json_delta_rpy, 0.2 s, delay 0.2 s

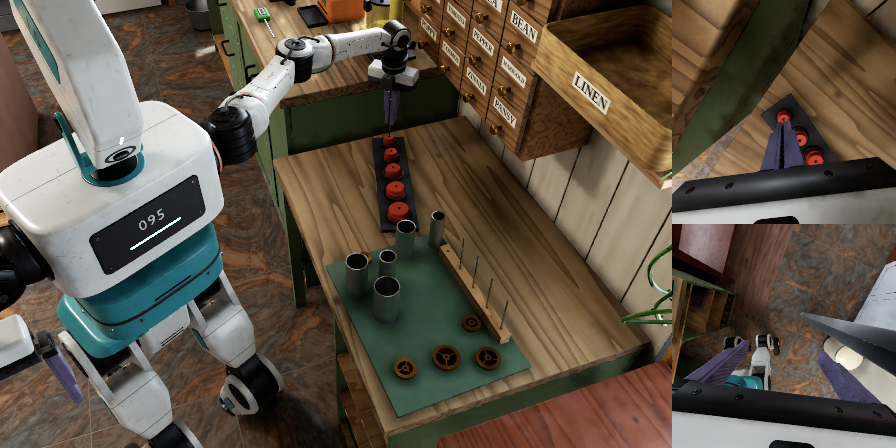R 300 -310 396, -1 0 -100, -22 -97 0, 128. L -20 819 108, -1 0 -100, 95 31 -1, 3. Base. Camera 852 -265 1128, -49 48 -72, 71 70 -2

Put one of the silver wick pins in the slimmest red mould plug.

{"left": {"position": {"x": -0.1, "y": -0.3, "z": -10.5}, "grip": 0.00}}
